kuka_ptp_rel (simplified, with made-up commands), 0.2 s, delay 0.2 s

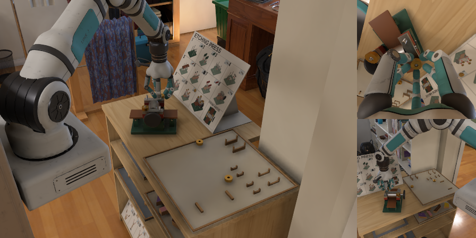R joints -29 55 76 0 48 58, 622 312 125, 0 0 -100, 87 -48 0, 31, tips 0 -23 146, 23 -7 146, 14 19 146, -14 20 147, -22 -7 146. Torso joints 742. Base. Camera -127 -704 842, 53 64 -55, 77 -64 -1

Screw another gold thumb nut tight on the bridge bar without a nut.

PTP_REL {A1 0.19, A2 0.16, A3 -0.23, A4 0.60, A5 0.28, A6 -22.48}
GRIP(31.6)
